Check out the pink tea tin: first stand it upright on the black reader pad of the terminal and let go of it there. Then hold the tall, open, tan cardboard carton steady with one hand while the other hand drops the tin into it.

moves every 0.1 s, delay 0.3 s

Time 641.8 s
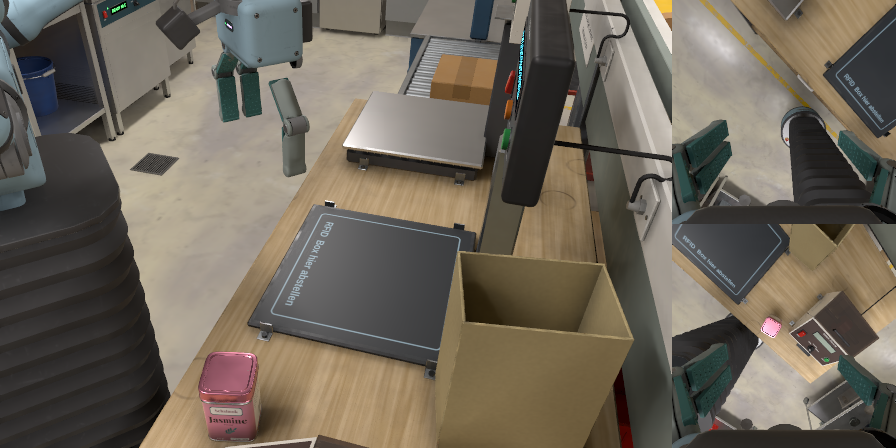C536 R483567377500600500548500412120e427523361 L458601553500600500548500412120e407554524

hold
R501501498
R506506493501502497500
R515515485503505493500
R525525478506508489500
R535535474508510485500
R543540479510510481500
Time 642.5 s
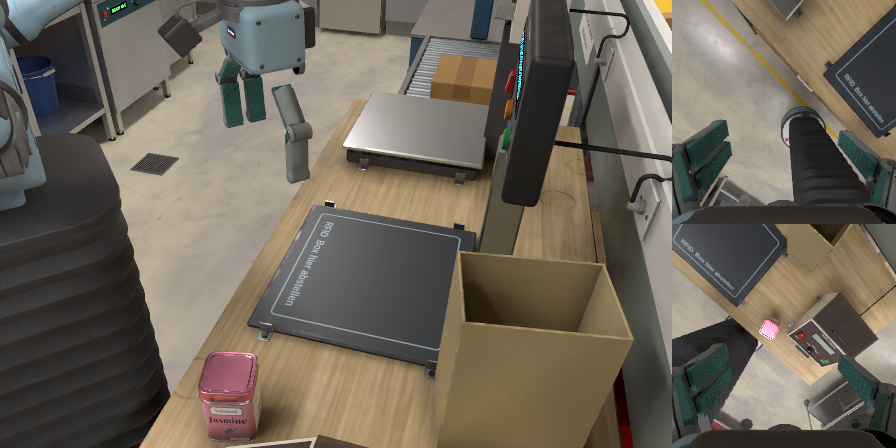C536 R485569376502600501547500411120e427524360 L458601553500600500548500412120e407554524

R548541490512510479500
R549536503514509478500
R546528515515507479500
R541519523514505480500
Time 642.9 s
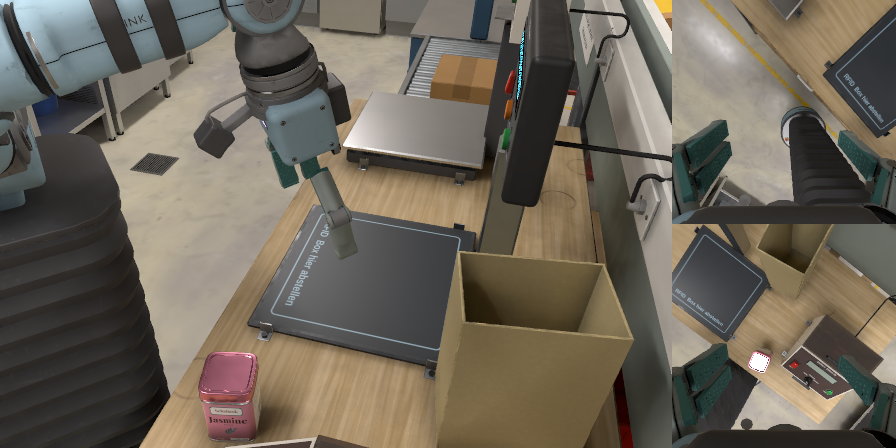C536 R500584367525596513534503406120e429540345 L458601553500600500548500412120e407554525

R531510523511504484500
R519503517507502490500
R509500508504501495500
hold
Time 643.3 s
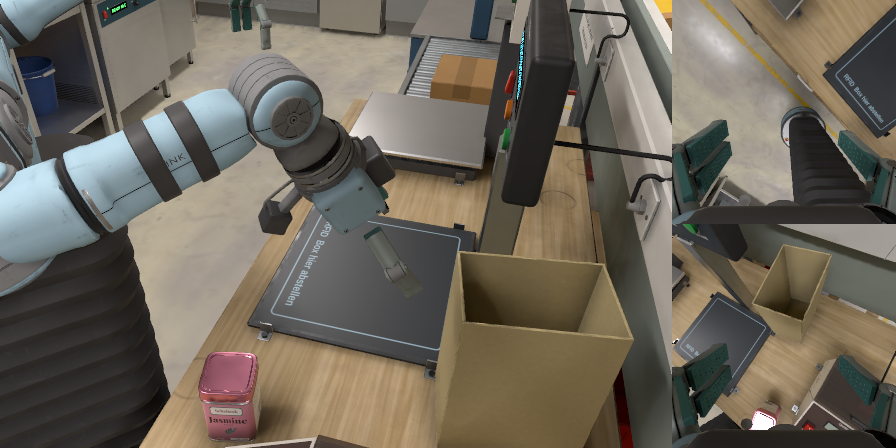C536 R518595372551582527528515405120e434564337 L459601553500600500548500412120e407554524

R500499501
hold
hold
R502501498500501499500
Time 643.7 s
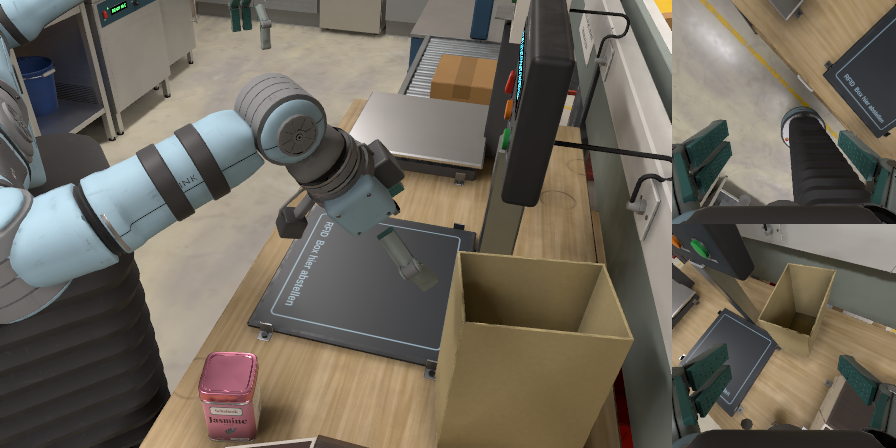C536 R521595375556577531527518405120e436570336 L458601553500600500548500412120e407554524

R508505493499502497500
R517511486498505495500e509523504
R526517480497509494500e512531507
R533524478496513493500
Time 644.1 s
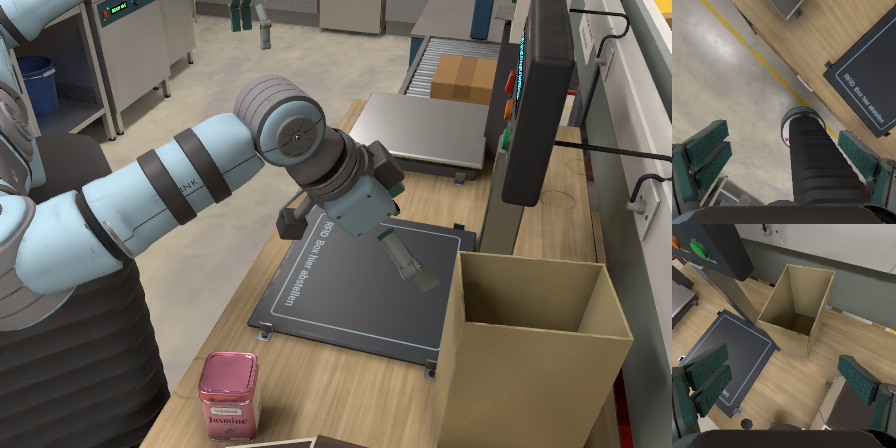C536 R522596375557576530527517405120e437572336 L458601553500600500548500412120e407554524

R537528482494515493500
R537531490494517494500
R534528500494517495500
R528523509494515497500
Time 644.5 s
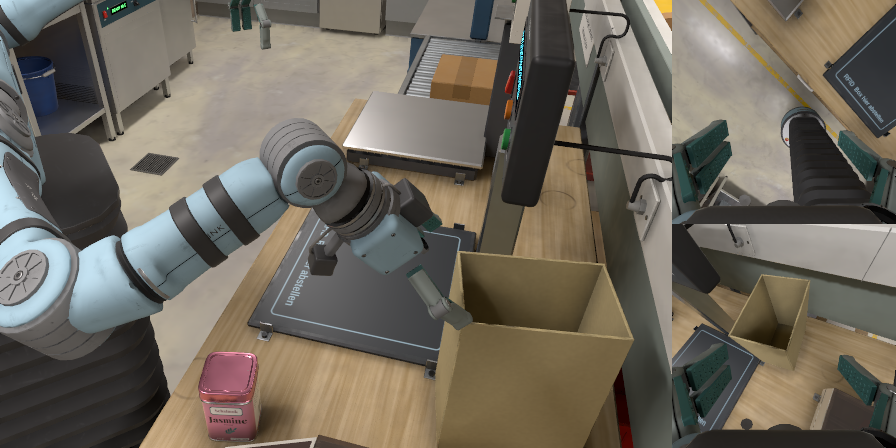C536 R533604367566572519516512402120e441585340 L458601553500600500548500412120e407554524

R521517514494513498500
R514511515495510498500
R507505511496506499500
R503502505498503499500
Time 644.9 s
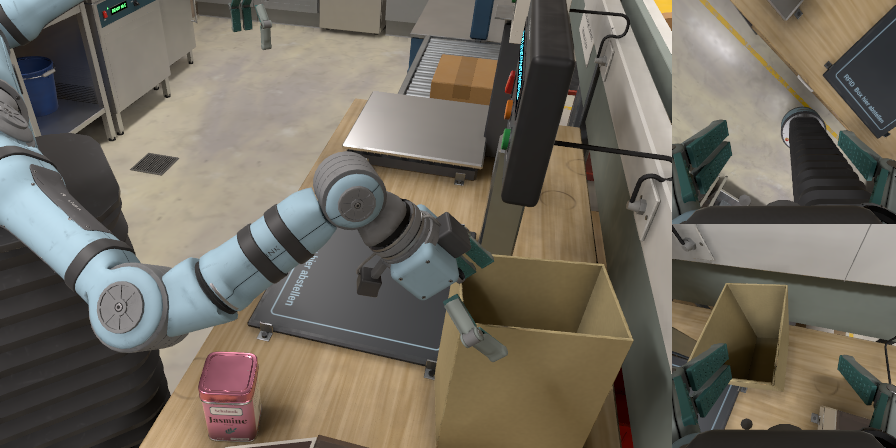C536 R546615368571570500495504400120e452603355 L459601553500600500548500412120e407554524

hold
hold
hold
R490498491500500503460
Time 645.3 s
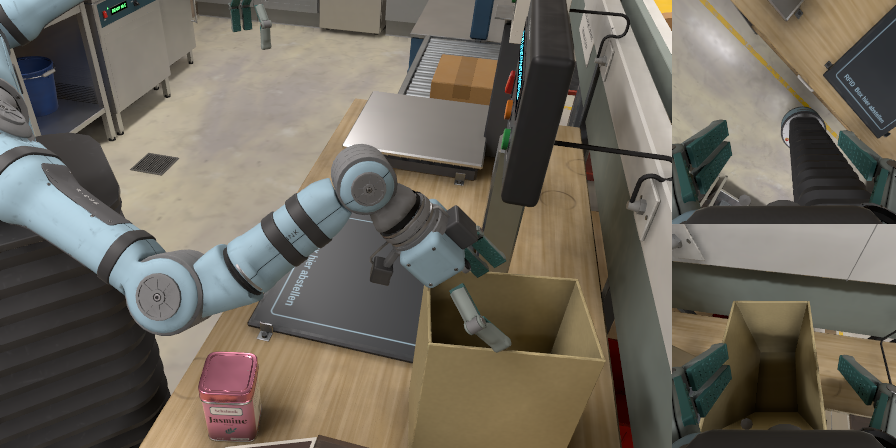C536 R549617372572569491488500401120e457608366 L458601553500600500548500412120e407554524

R481497482501500506460
R476497477501499508460
R477498477501499508460
R485499484500500505460
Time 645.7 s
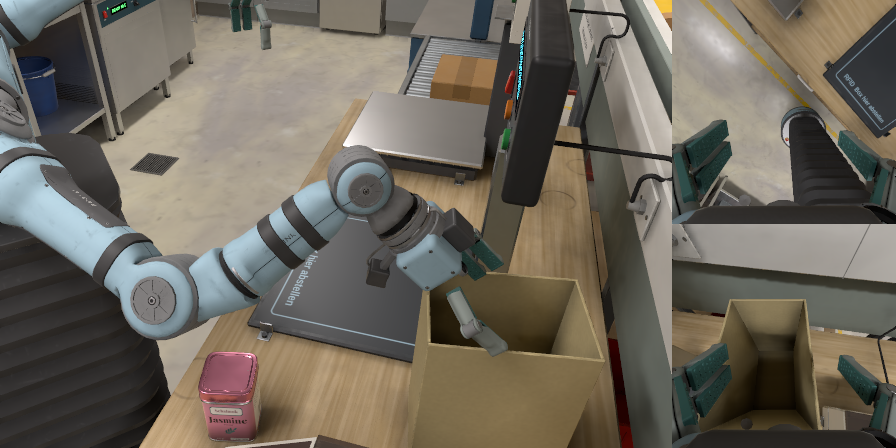C536 R547617369570571491488500401118e456607364 L459601553499600500548500412120e407554524

R494500494500500502500
hold
hold
hold
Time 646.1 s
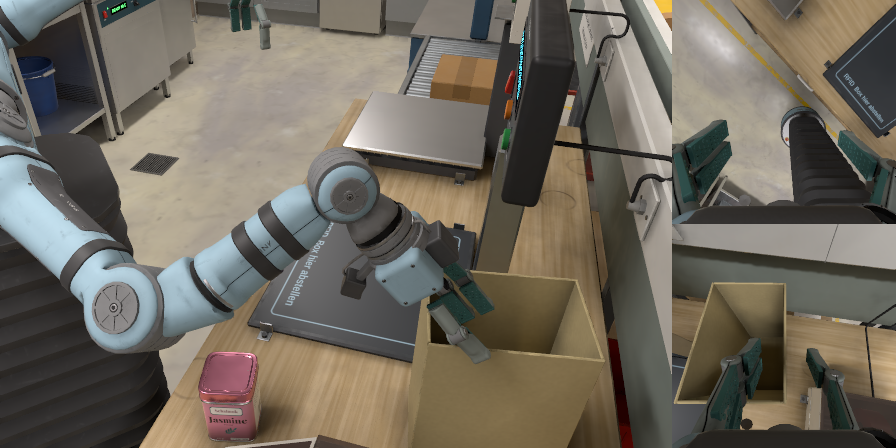C536 R539616362564576492488500401056e452602355 L458601553500600500548500412120e407554525

hold
hold
hold
hold
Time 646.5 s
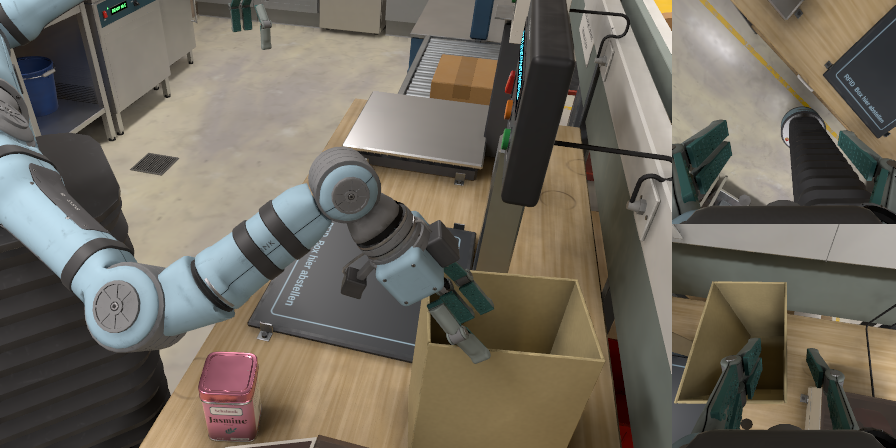C536 R540616362564576492489500401056e452602354 L459601553500600500548500412120e407554524

R510512499
R521525497
R526532497
R525530497
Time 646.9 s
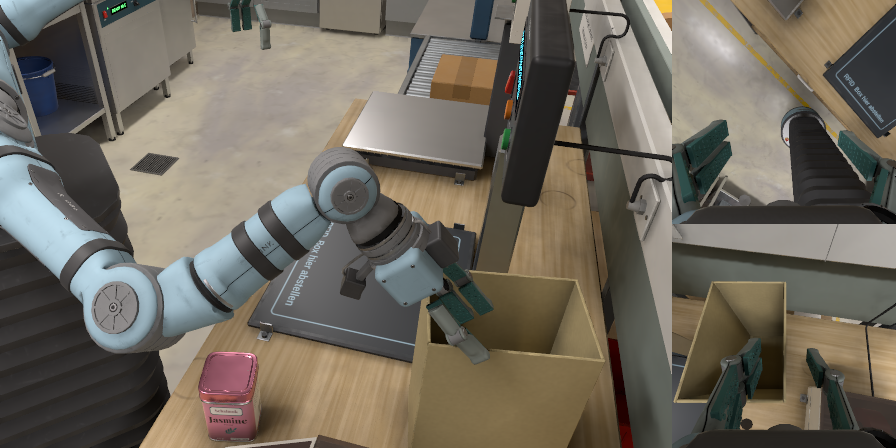C536 R540616362564576492489500401056e452602354 L458601553500600500548500412120e407554524

R520525498
R514518499
R507509499
hold
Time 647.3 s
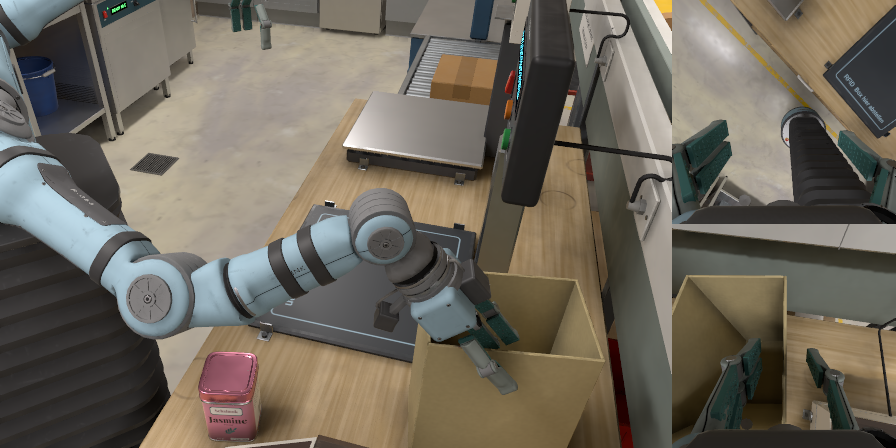C536 R550629360563577493489500401056e456605363 L459601553500600500548500412120e407554524

hold
R500499500500500500460
R500500500500500500460
R500500500500500500460
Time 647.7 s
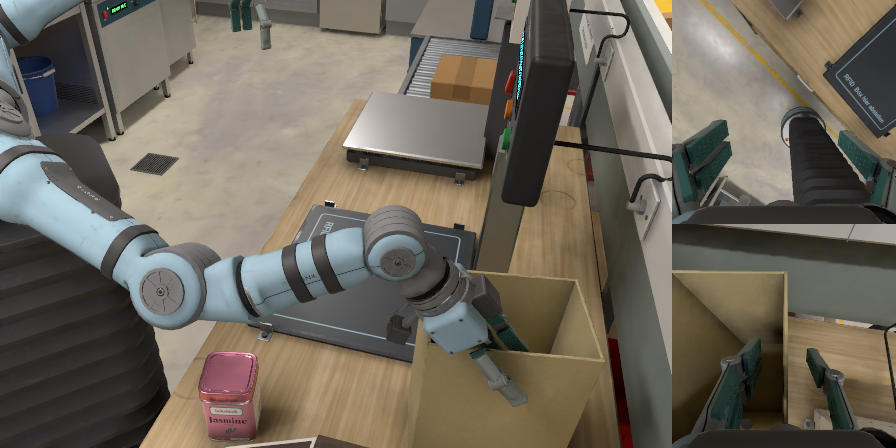C536 R553633360564577493489500401056e459606367 L458601553500600500548500412120e407554524

R500500500500500500460
R500500500500500500475
hold
R499498501
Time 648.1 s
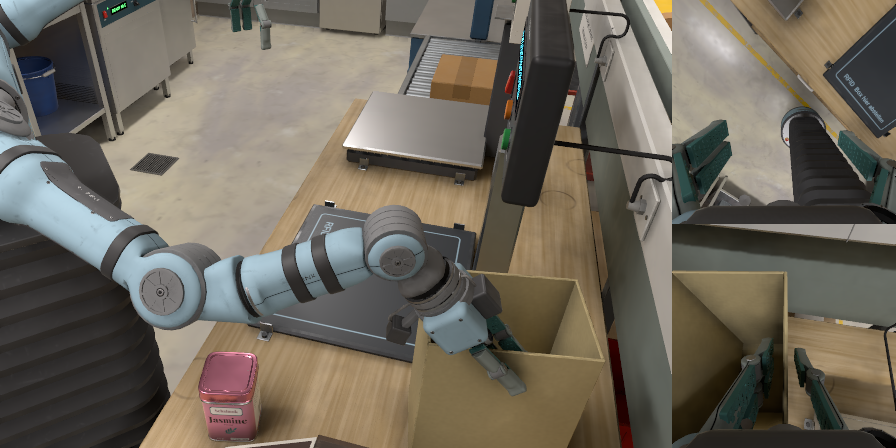C536 R553633360564577493489500401015e458606367 L459601553500600500548500412120e407554524

R499494500
R500489500
R500485500
R499483500
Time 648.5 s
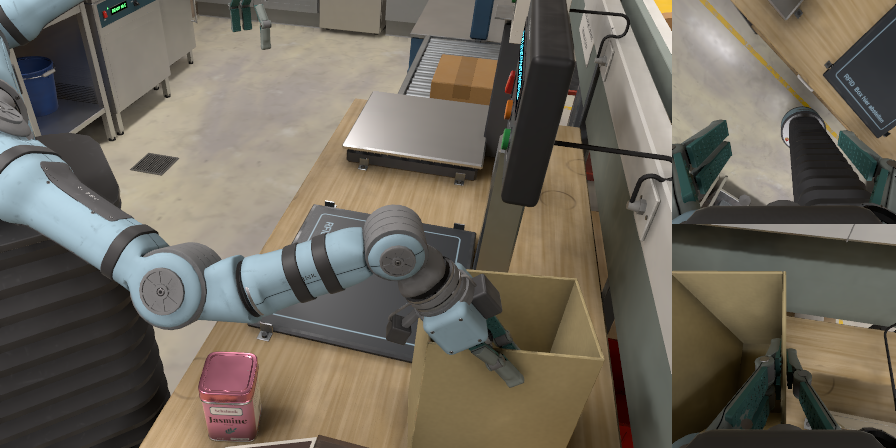C536 R553632360564577492489500401003e459606367 L458601553500600500548500412120e407554524

R499488500
hold
hold
hold
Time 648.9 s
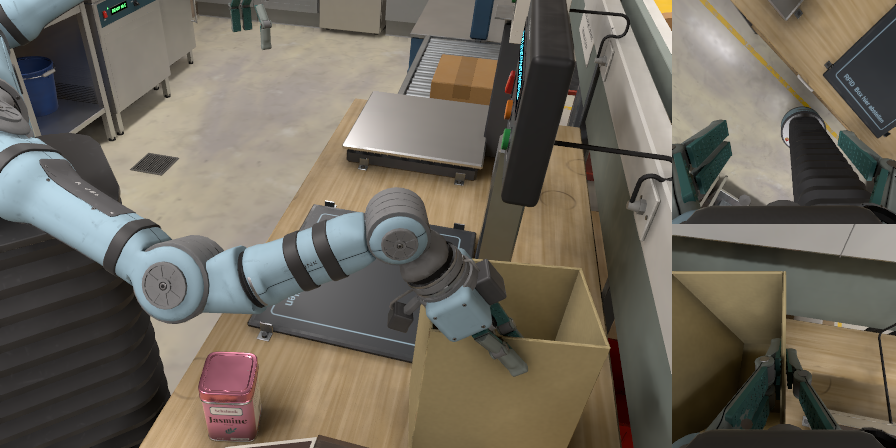C536 R553627360564577492489499401003e460603367 L459601553500600500548500412120e407554524

R498490505500499500500
R494483512500497500500
R488490528500493500500
R482504543501489500500
R478508552501486500500
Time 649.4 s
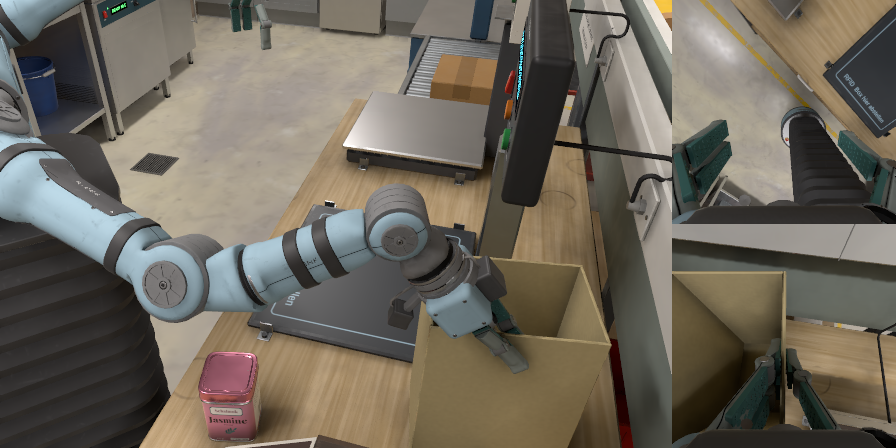C536 R553625361564577492489499401003e460603367 L459601553499600500548500412120e407554524

R477505553501483501500
R477501554501482501500
R477499555502482501500
R477499556502481501500
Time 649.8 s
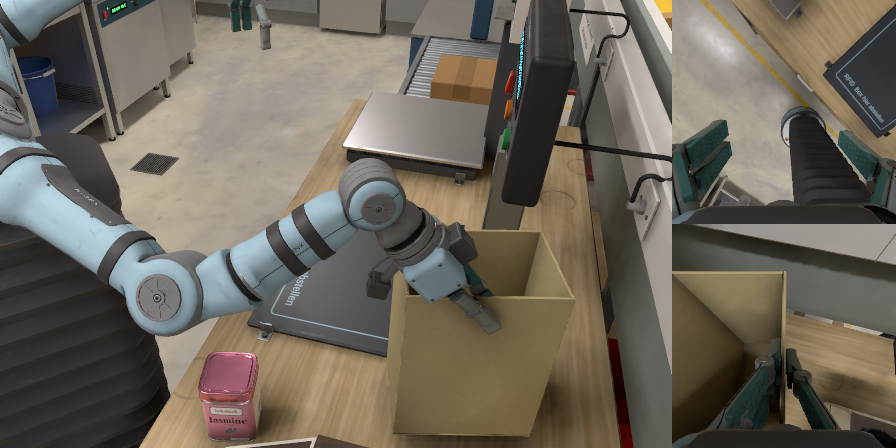C536 R546624376565576500502498400003e457608366 L458601553499600500548500412120e407554524

R478500555501481501500
R479500555501482500500
R480500555502482500500
R480498556502482500500
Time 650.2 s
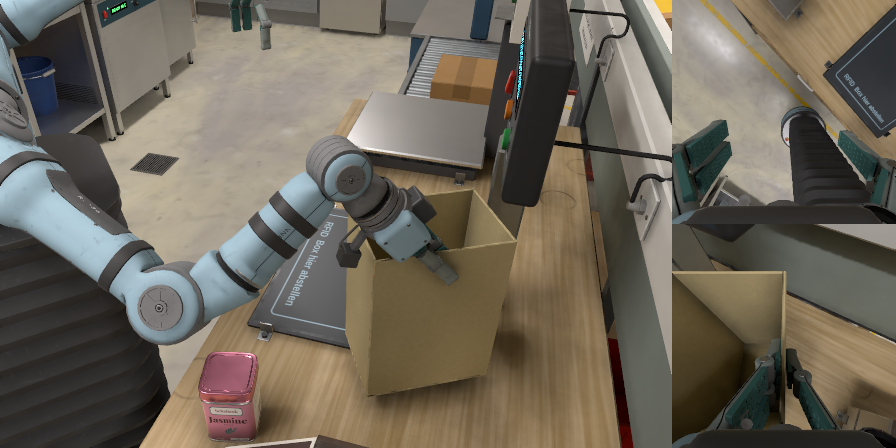C536 R537624398562577516527499404003e455614369 L459601553499600500548500412120e407554524

R481496556501482500500
R482495557501483501500
R483494558501484501500
R484494557502484500500
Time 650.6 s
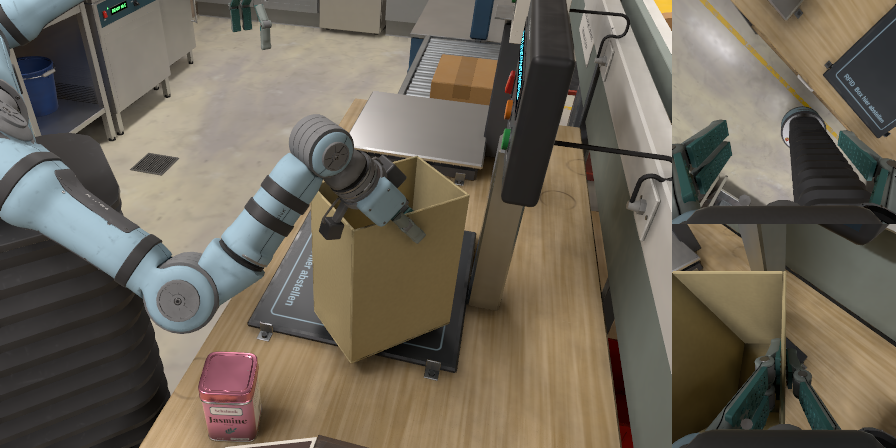C536 R529624420556577531550499413003e456619380 L458601553499600500548500412120e407554524

R485496557502483500500
R488500555501483500500
R490502556501483500500
R491503555502484500500
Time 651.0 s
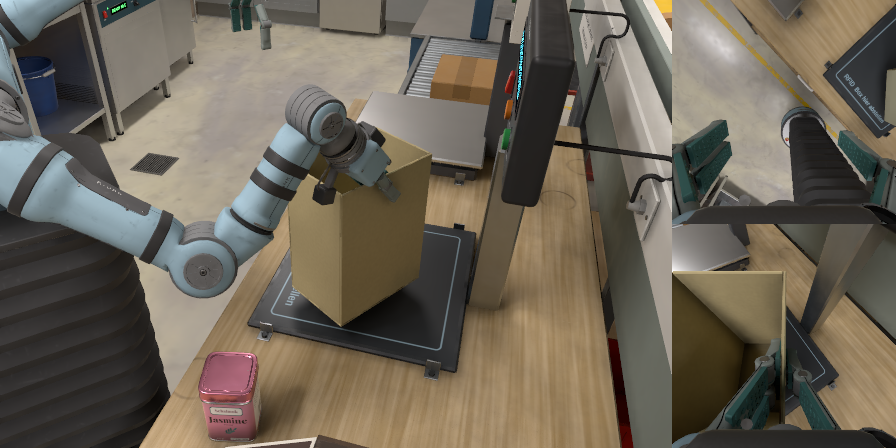C536 R522623444547577543568499427003e458621399 L459601553500600500548500412120e407554524

R492503553502484500500
R492501547501486500500
R492499540501489500500
R494504527501493500500
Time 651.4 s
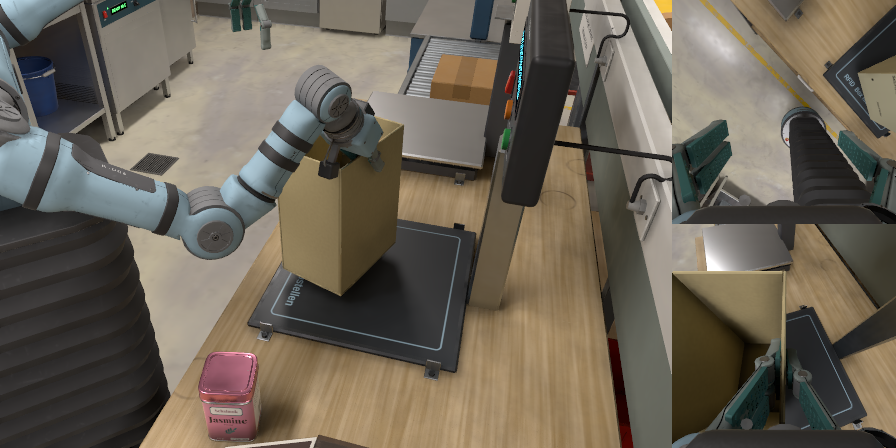C536 R518624467535577553584499445003e457619416 L459601553500600500548500412120e407554524

R496511516501496500500
R498513506501498500500
R500512501
R500507498
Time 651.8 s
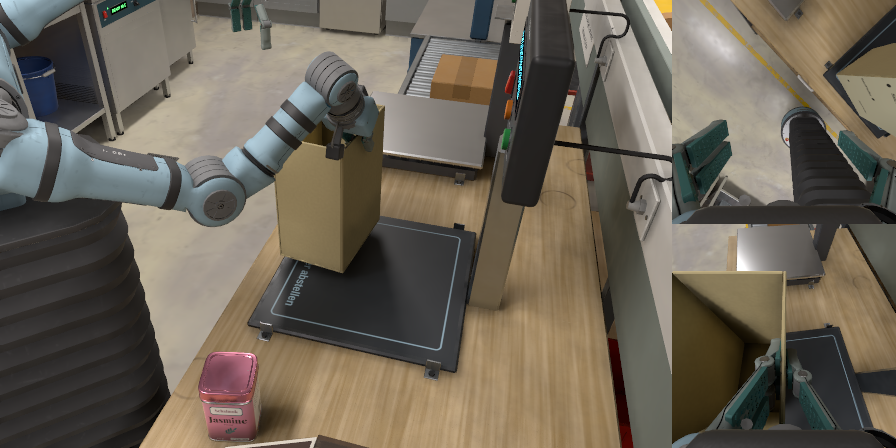C536 R515625484526577558592499460003e456614427 L459601553500600500548500412120e407554524

hold
hold
hold
R500500500500500500540
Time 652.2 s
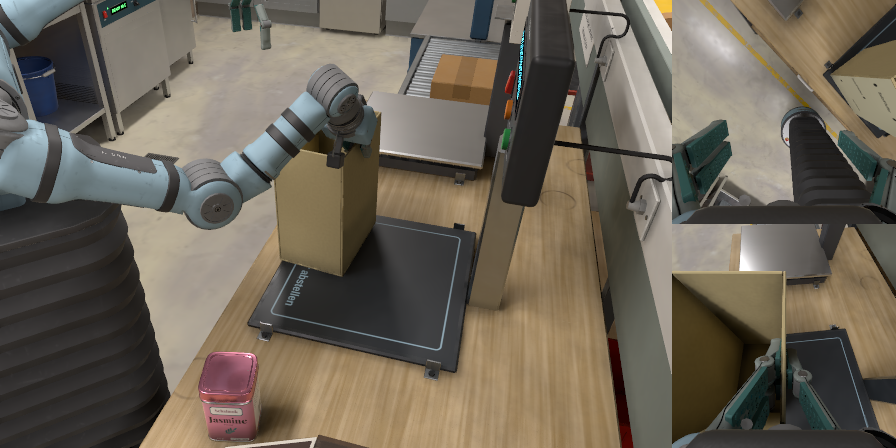C536 R515629485525576560592500462003e454616427 L459601553500600500548500412120e407554524

R500500499500500500540
R500499499500500500540
R500499499500500500535
hold
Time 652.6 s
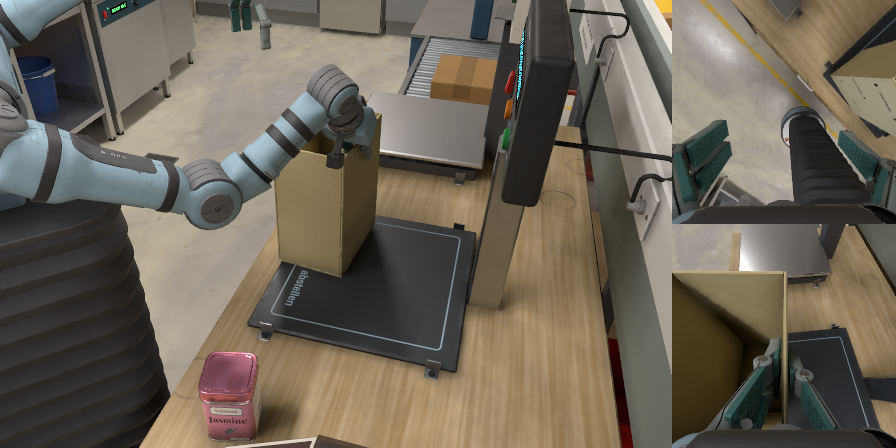C536 R515630485525577559592500462013e454616427 L458601553500600500548500412120e407554524

hold
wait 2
R496489492
R493477483501500500500
R491468474502501500500
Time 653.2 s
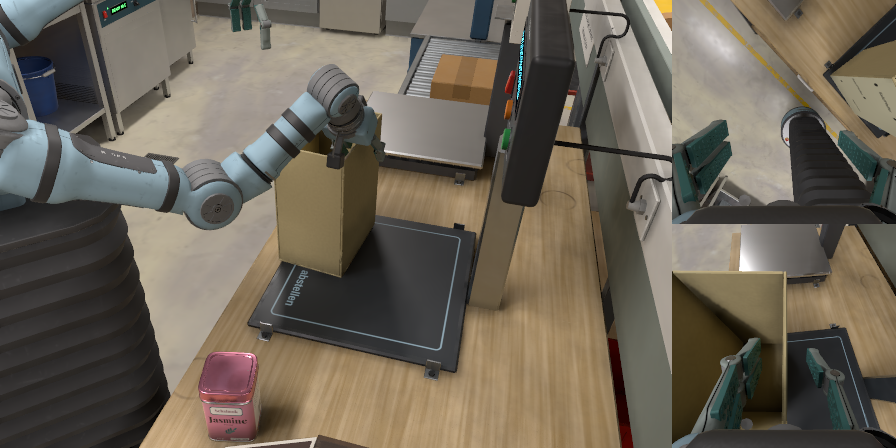C536 R515629485525577559592500462056e455616427 L458601553500600500548500412120e407554524

R489464469503503500500
R489464464506507500500
R489469463510511500500
R486479461511513501500
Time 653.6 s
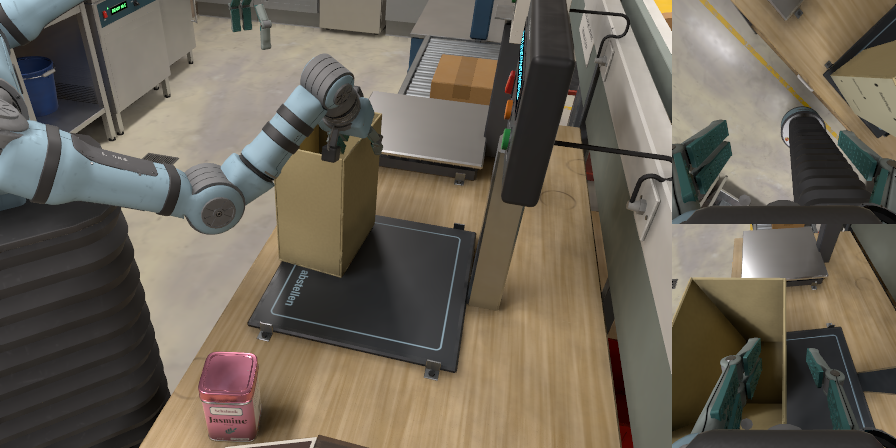C536 R512621479526576560592500461056e456616423 L458601553499600500548500412120e407554525

R483492460510514502500
R485510457506515505500
R489524456501516507500
R493533456498517508500
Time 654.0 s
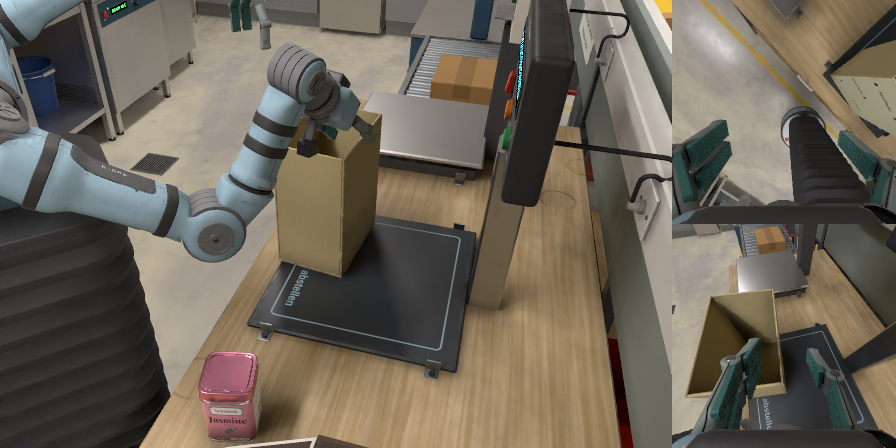C536 R507609464536568564585504448056e458619409 L458601553499600500548500412120e407554525

R495535458496516508500
R495537457495516508500
R495537457494516508513
R495536457493516507500
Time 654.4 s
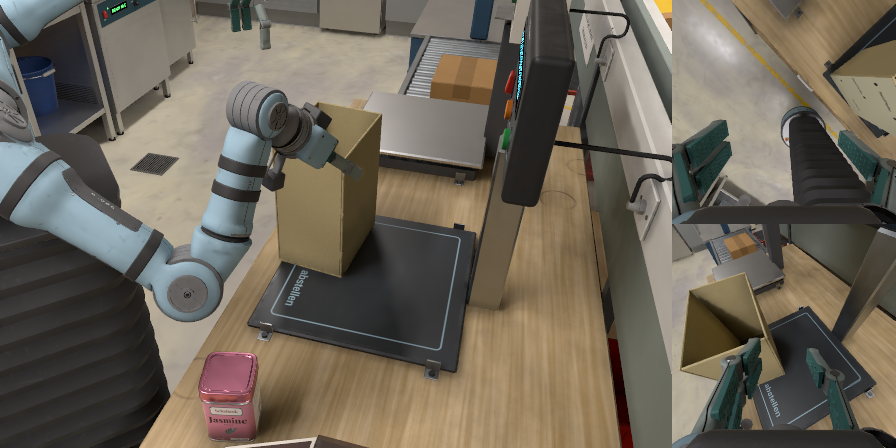C536 R503616446546567558570512430056e453626387 L458601553500600500548500412120e407554525

R495536457493516507524
R493535456493517506500
R493533457494517505517
R492533456494518505500
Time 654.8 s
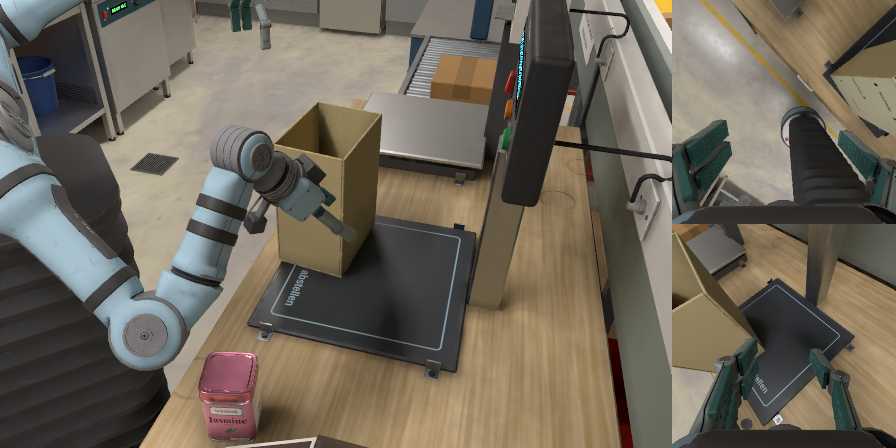C536 R501631429550576542551513415069e445627368 L458601553500600500548500412120e407554525

R491533456495518504518
R490532456495517503500
R489531456495517503519
R488530456495516502500
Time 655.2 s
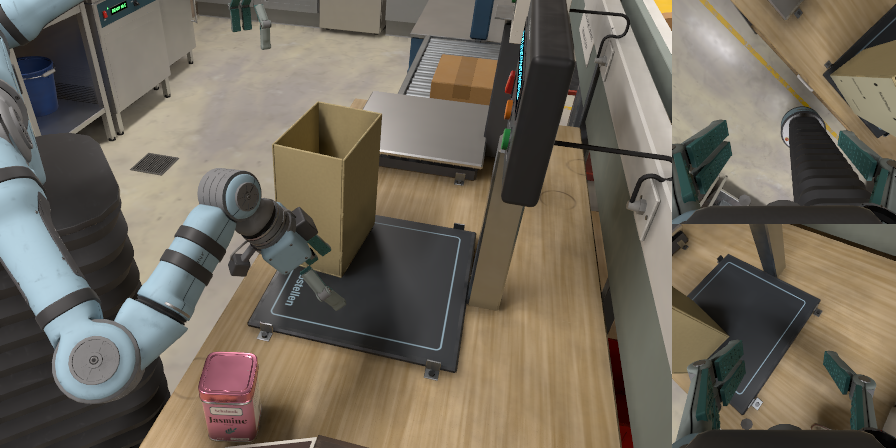C536 R498646411552582523528509404094e436622353 L458601553500600500548500412120e407554525

R487528458496514501500
R488523465497511500500
R490518474497509501500
R494510486498505501500
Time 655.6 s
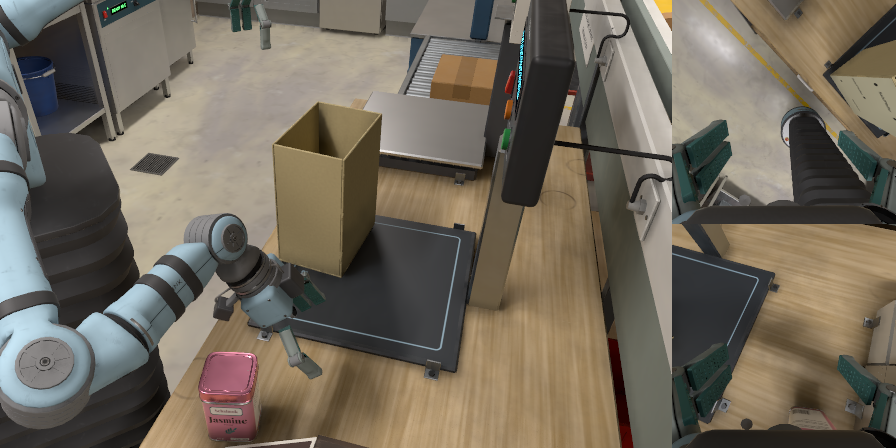C536 R494659392553585505503503400120e429612340 L458601553500600500548500412120e407554525

R497503495
hold
hold
R483507501501500506500
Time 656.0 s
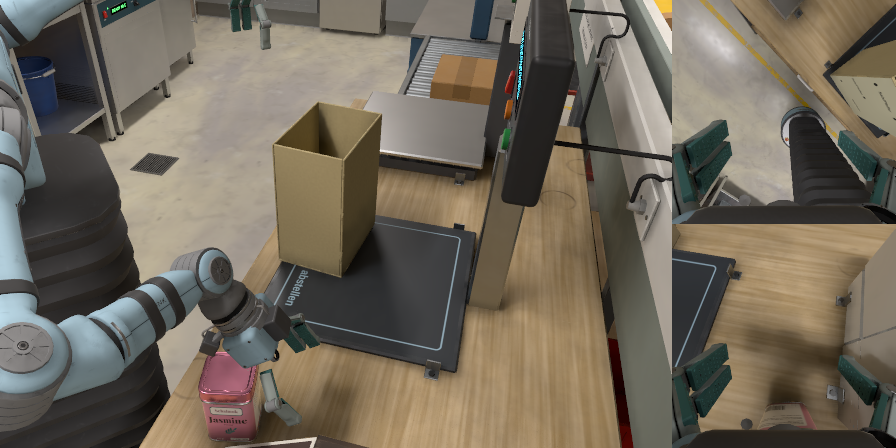C536 R490667381553585495491500400120e427603336 L458601553500600500548500412120e407554525

R465514502501500512500
R454516503501500516500
R455513503501500516500
R462510503501500514500
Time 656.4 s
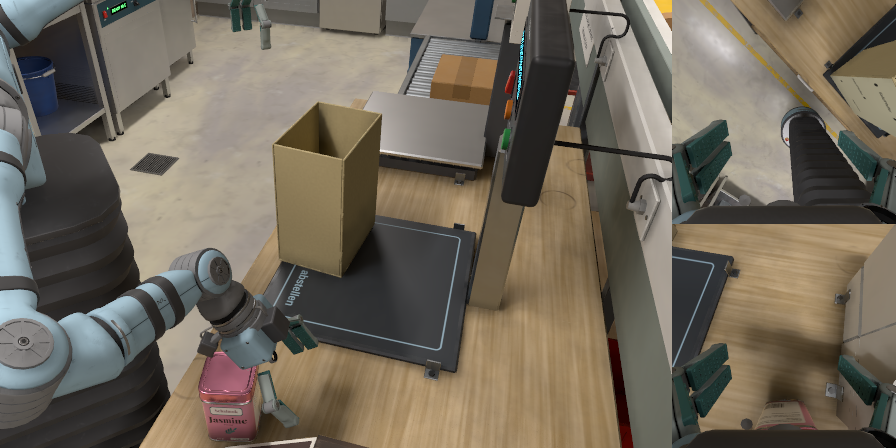C536 R488668381550586495491500400120e428601335 L458601553500600500548500412120e407554524

R472507503501500510500
R484504501501500506500
hold
R499500500500500502500
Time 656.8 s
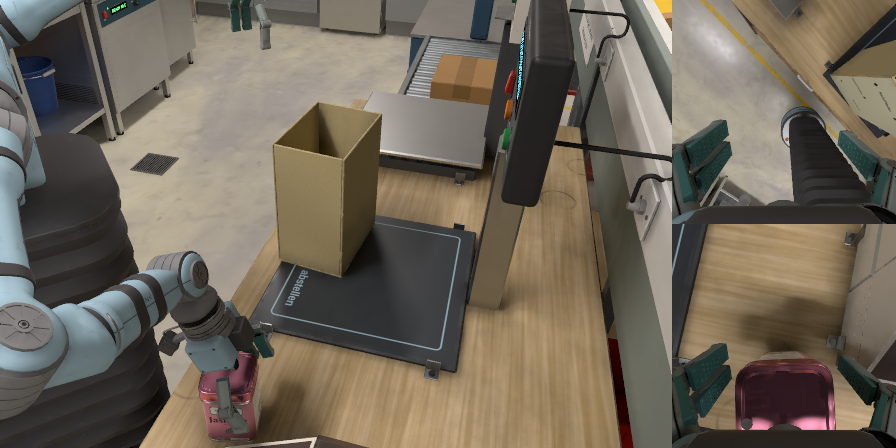C536 R470673383533594497491500400120e429596334 L458601553500600500548500412120e407554524

R500500500500500501460
R500500500500500500460
R500500500500500500460
R500499501500500500460
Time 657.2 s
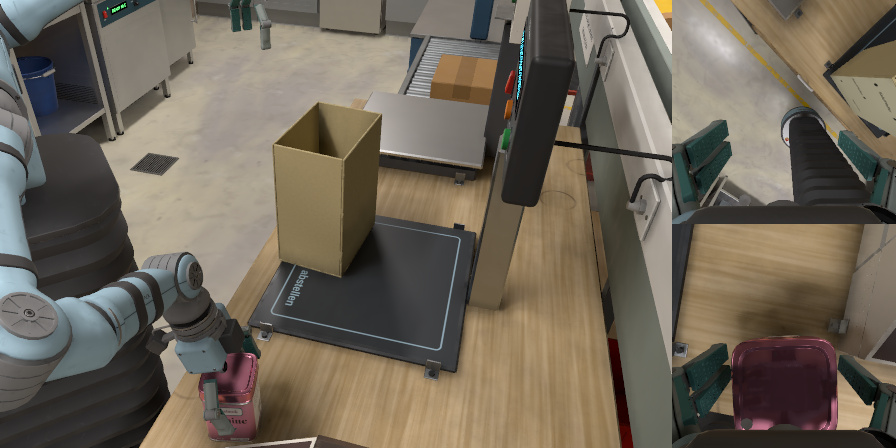C536 R466675383528596497491500400120e430594334 L458601553500600500548500412120e407554524

R500499500500500500460
R499500500500500500460
R500499501500500500490
R501493502500500500490
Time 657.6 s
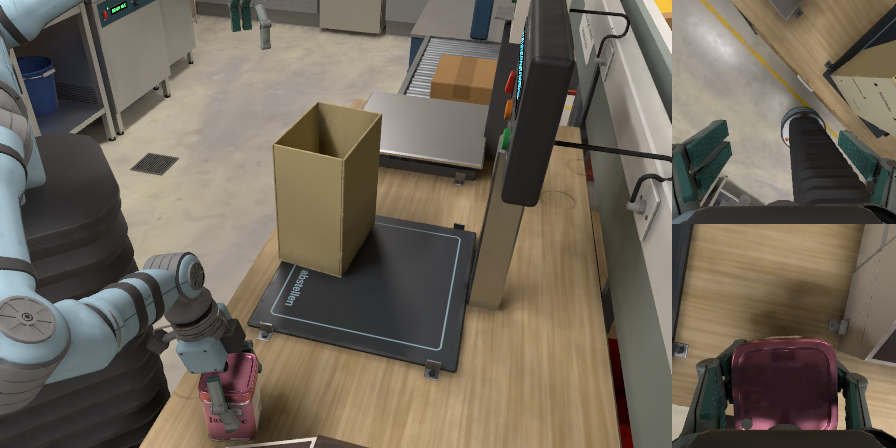C536 R466674383527596497491500400080e429595334 L458601553500600500548500412120e407554524

R504487503500500500490e523471506
R510482509e501509502
R515480515e482553503
R511485515e484555507
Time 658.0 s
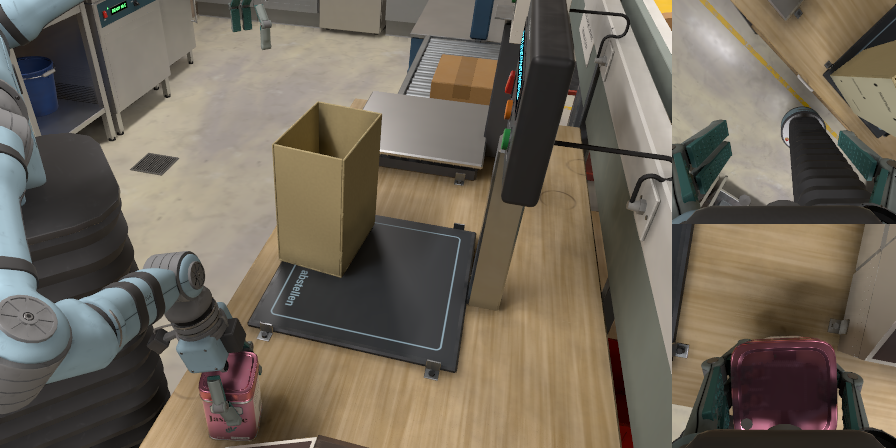C536 R467674383528596497491500400079e431592334 L458601553500600500548500412120e407554524

R505494508e494529506
R501499503
hold
hold
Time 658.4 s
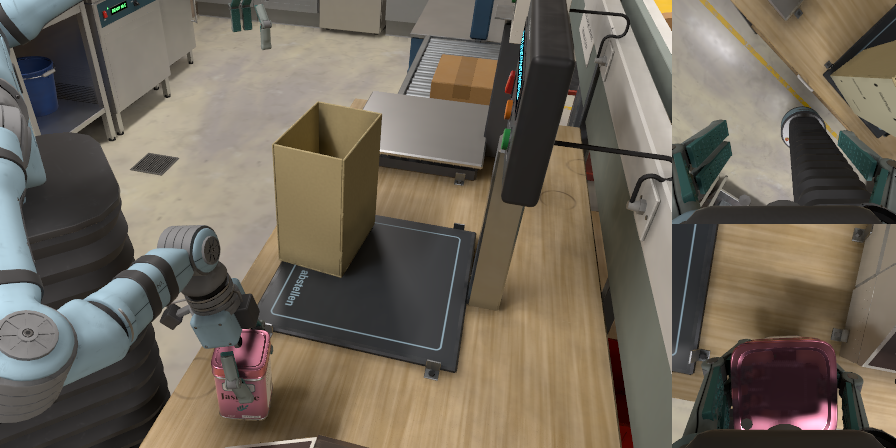C536 R471667388527596497491500400079e429602336 L459601553500600500548500412120e407554524

R506493506
R515487512500499500500
R525488519501497500500
R534492525502495500500
